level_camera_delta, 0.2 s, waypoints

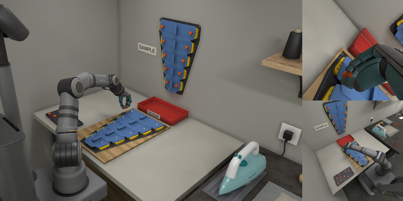R -122 743 1414, 0 100 -1, 70 1 71, 10, tips 13 26 104, 17 50 105, 3 48 106. Base. Camera 809, 2 44 90, 100 -4 0

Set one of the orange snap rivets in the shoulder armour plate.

R538506519501500500490t501508498i500495498m500497499 B500500500
